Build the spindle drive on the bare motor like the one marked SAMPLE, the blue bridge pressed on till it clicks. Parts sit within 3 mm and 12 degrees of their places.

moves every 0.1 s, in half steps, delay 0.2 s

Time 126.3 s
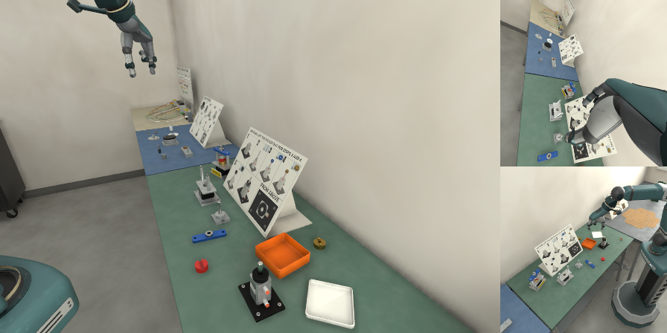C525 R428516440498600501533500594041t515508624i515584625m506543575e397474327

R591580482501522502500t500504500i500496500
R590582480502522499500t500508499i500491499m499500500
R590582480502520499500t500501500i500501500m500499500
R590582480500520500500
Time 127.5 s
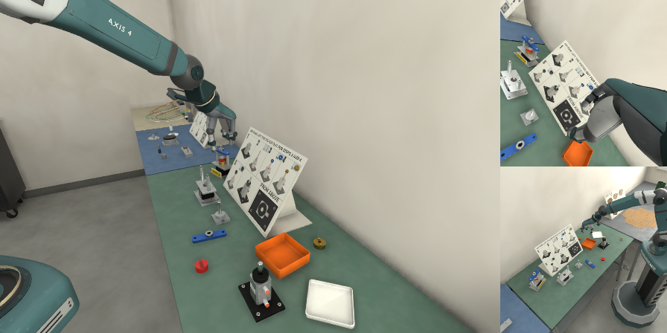C525 R480567430495600504569501572032t515514624i515579625m506543574e413478341

R588582481502516499500
R588582481502516499500
R587580479502516499500
R587580479503516501500
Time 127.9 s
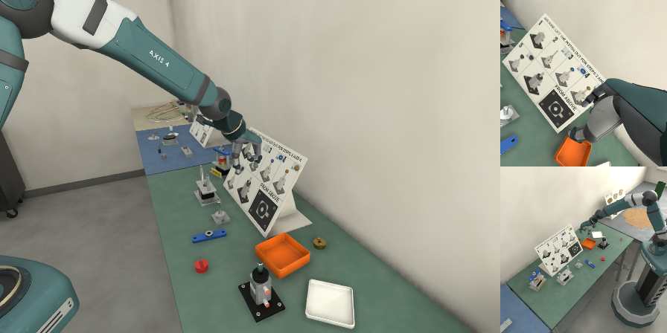C525 R498583426495600505578500563032t515514624i515579625m506543574e424484348

R586582482502516499500
R586582482502514499500
R586582482502514499500
R586582482502514499500
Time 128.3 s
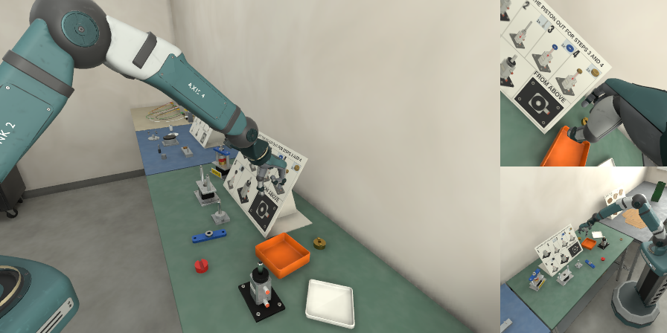C525 R515600423495600507584500554032t515514624i515579625m506543574e438494355

R586582482502514499500
R586582480502512499500
R578578483502512499500
R568574486502510499500
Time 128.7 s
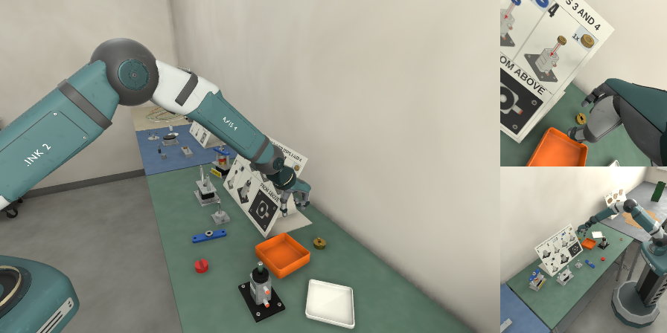C525 R532617419495600508589501545032t515514624i515579625m506543574e452509358

R544562491
R520548495501502497500
R506524499
R502508499
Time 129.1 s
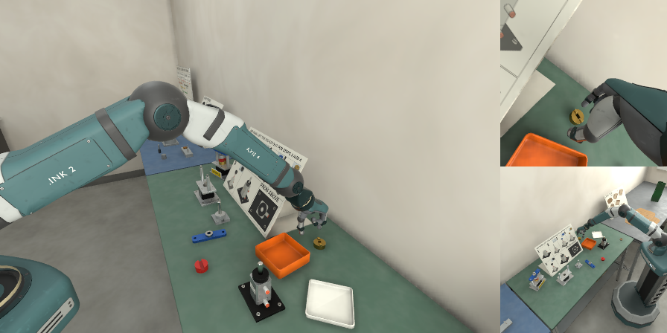C525 R544631417495599509591501540032t515514624i515579625m506543574e461525360

hold
hold
hold
R508504498505508502500
R519508498511518504500
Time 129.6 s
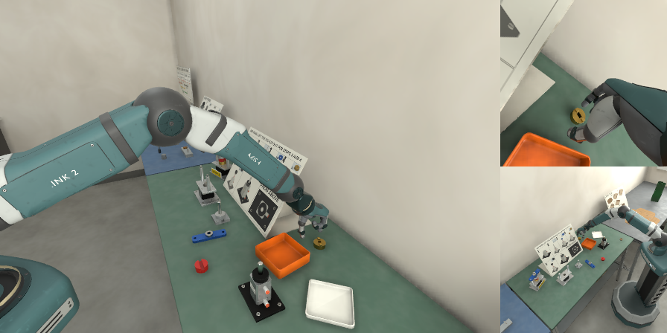C525 R544633416496599510592500540032t515514624i515579625m506543574e462527360

R530514497518526505500
R534518497520530506500t500501500
R525526497515522504500t500505500i500496500m500500499
R514532498510512502500t500503500i500497500m500501500
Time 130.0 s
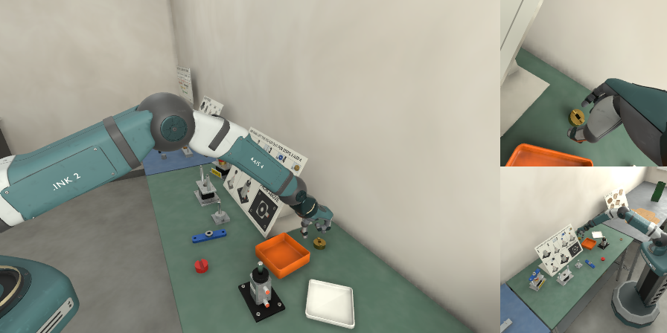C525 R548635416495598517595500530032t515514624i515579625m506543574e464530360

R506534499t500504500i500496500
R502530499t500504500i500496500m500500501
R500516500i500495500
R499506498500500500500t500504500i500495500
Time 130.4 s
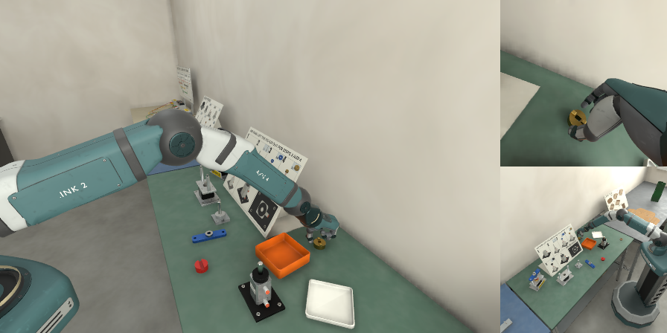C525 R551641416495597525598500519028t515517624i515576625m506544574e466537360

Rt500504500i500495500
R500500500i499500500
Rt500501500i500497500
Rt500504499i501494499m500500497
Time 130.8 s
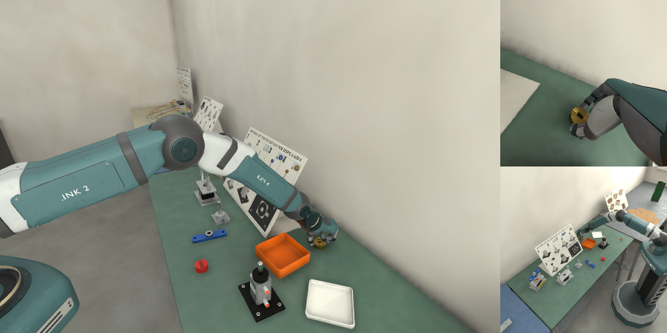C525 R551643416495597525598500519021t515521624i515572626m506543574e467538360

hold
Rt500506499i500493498m500500497
Ri500494499m500500497
Rm500500497
Rm500500497
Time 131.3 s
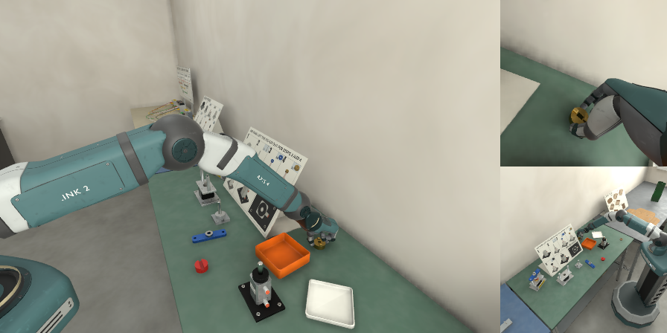C525 R551643416495597525598500519020t515522624i516570625m506543572e467538360

R500500500495494498500m500500497
R501502502490488498500
R500502504485480496500
R500500504482476495500
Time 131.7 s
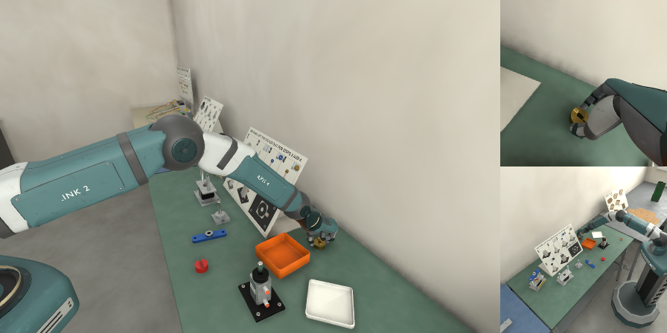C525 R551643416495597523598500522020t515522624i515571626m506543567e467538360

R499502503484478494500
R499502503489484496500
R498502501495492498500
hold
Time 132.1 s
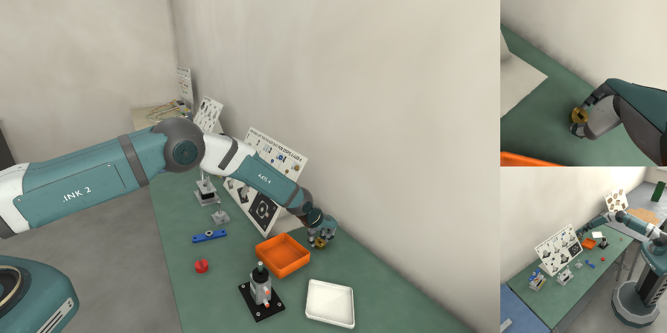C525 R551643417496599511593500536020t515522624i515570625m506543567e467540361

hold
Rt500505499m500501500
Rt500503499i501495499
Rt499503500i500496500m500500501
Rt499502500m500500502
Ri500497499m500500503
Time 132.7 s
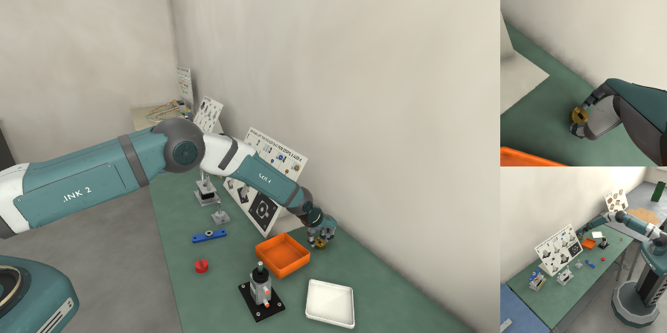C525 R551644417496599510592500538021t515522624i515571625m506544567e466540361

Ri501497499
R500500500t500502500m500500502
Rm500500502
Rt500504499i500496499
Rt500508499i501492499
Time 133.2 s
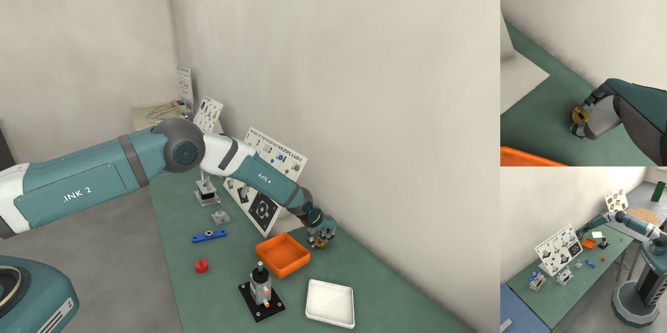C525 R551644417496599510592500538021t515521624i515571625m506544570e466540361

R500496500t500513497i501487497m500500497
R499478498t501514497i502486497
R495458494m500500497
R482440475500502500500m500500497
R468434455i501486497m500500497
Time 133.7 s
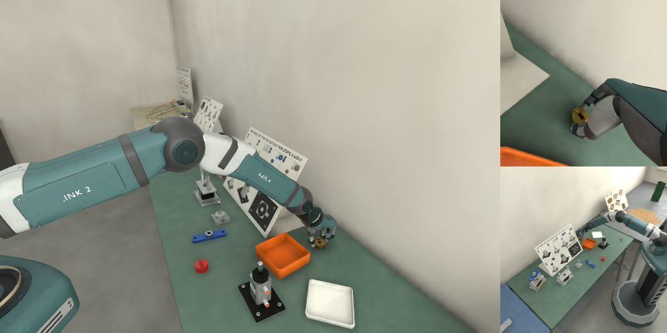C525 R551643416496599510592500538020t514522624i515570625m507544569e466539361

R458432438500504500500m500500497
R450436426500506500500
R445436420499508503500m500501498
R442436419499508503500
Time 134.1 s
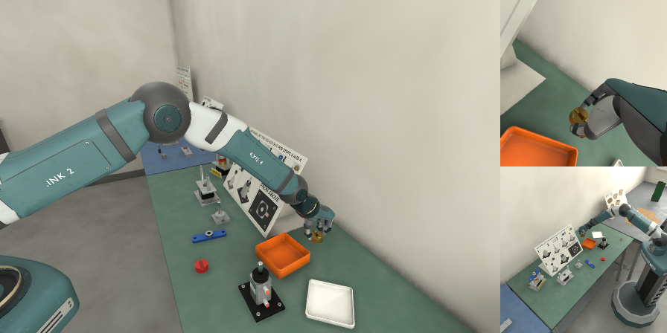C525 R545630409497599510593499536019t515523624i515570625m507544565e462522356

R444436418498508501500
R445438420498508501500
R447438419499510503500
R447438419499510503500
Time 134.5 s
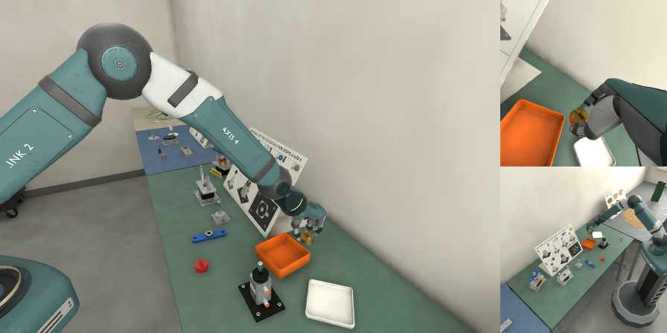C525 R534617392498599510595499531020t515523624i515570625m507545563e453503347

R448438421498510501500
R450442426498510501500
R462456443498508501500
R475472461499506503500
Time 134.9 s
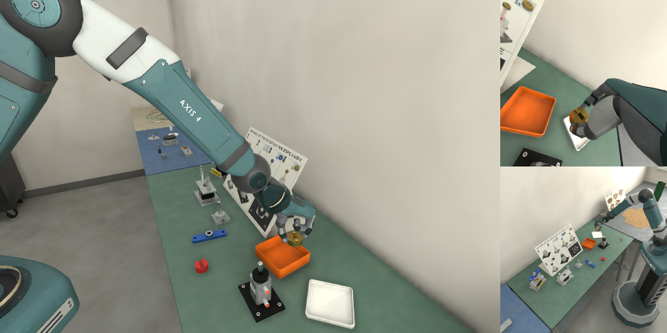C525 R522604376498599511597499525020t515523624i515570625m507545563e440489337

R488486479
hold
hold
hold
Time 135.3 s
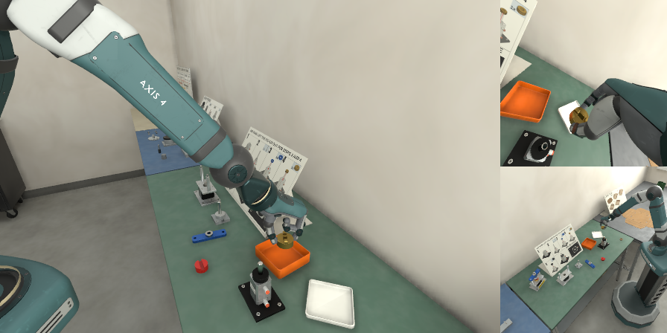C525 R516598368498599511598500520020t515523624i515570625m507545563e432483332

B500500503
B500500511
B500500523
B500500536
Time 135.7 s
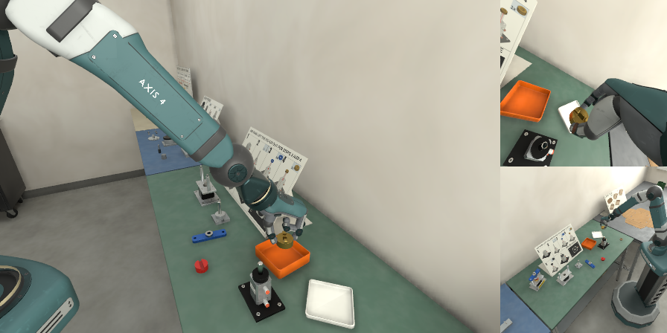C525 R516597368498599510598500521020t515523624i515570625m507545563e432483332

R498498501 B500500548
B500500557
B500500566
B500500572
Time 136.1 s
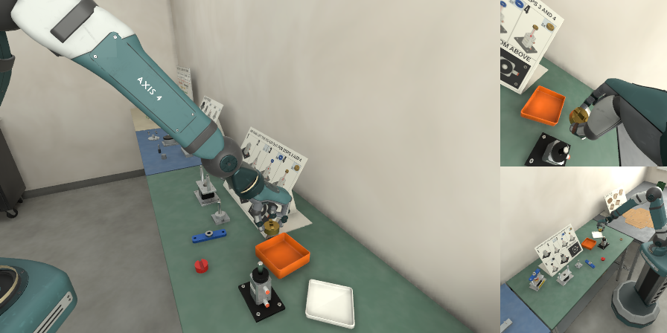C525 R508597382496599510595500531020t515523624i515570625m507545563e429483335

R498500501 B500500578
B500500580
B500500581
R500498500 B500500580
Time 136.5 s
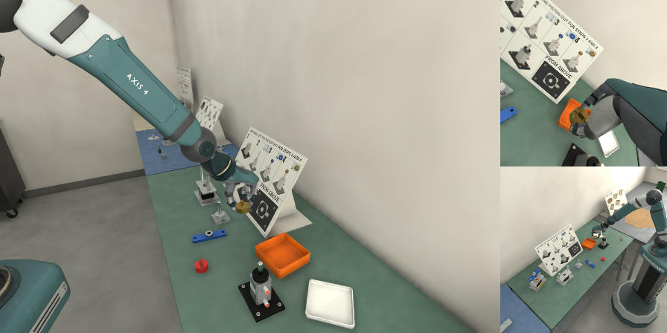C525 R489597404494599509586500551020t515523624i515570625m507545563e422483342

B500500576
B500500571
B500500564
B500500556
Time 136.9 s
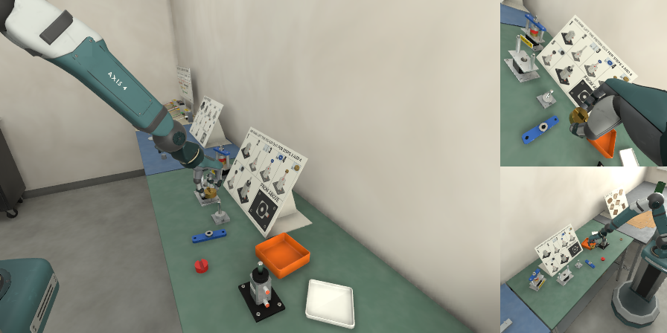C525 R464597424492599507572500569020t515523624i515570625m507545563e412483348

B500500545
R500500500 B500500534
R502500499 B500500521
hold
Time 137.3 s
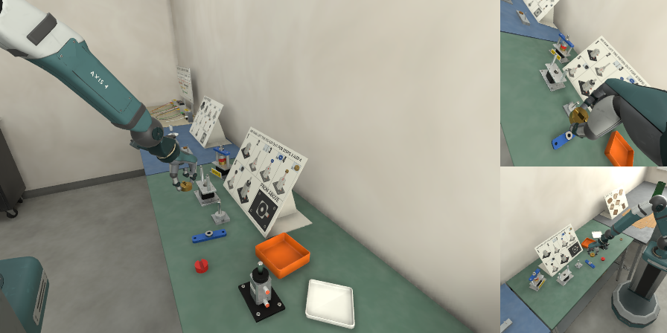C525 R446597432492599506562500578020t515523624i515570625m507545563e404483351

R502498499 B506500498
B516500490
B528500482
B539499474
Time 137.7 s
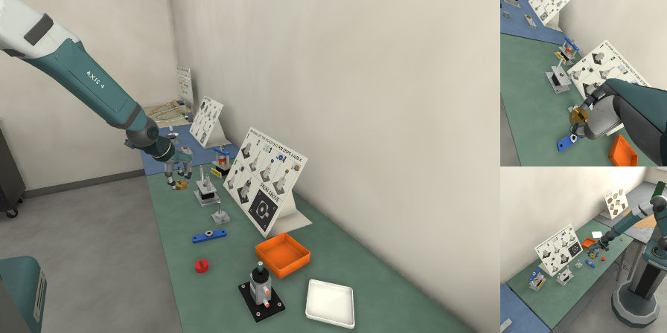C525 R442597435491599506560500580020t515523624i515570625m507545563e402483352

R501500502 B549499468
B557498464
B563498461
R501500502 B567497458
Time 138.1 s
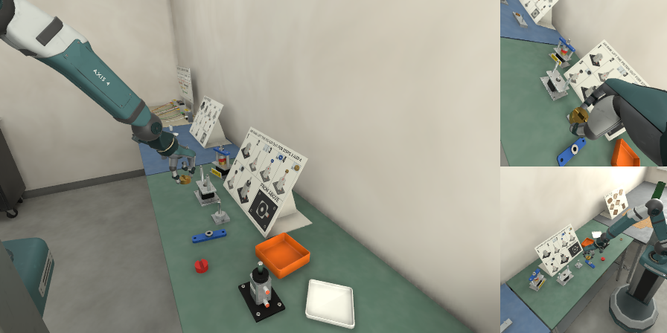C525 R443597444492599507565500576020t515523624i515570625m507545563e398483364

B569497458
B568497458
B567497460
B562498462
